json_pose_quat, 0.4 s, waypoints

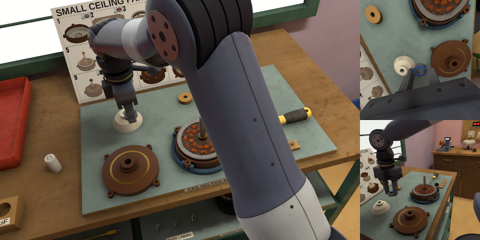R 580 47 119, 1 0 -100, -97 26 -1, 34. Base. Camera 22 190 674, 61 -31 -73, -53 -84 -8
{"arm": {"position": [0.580, 0.047, 0.119], "rotation": [0.003, -0.609, 0.793, -0.003], "gripper": 0.034}, "base": [0.000, 0.000, 0.000]}

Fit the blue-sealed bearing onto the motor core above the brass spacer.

{"arm": {"position": [0.478, -0.047, 0.164], "rotation": [0.001, -0.609, 0.794, -0.003], "gripper": 0.000}}
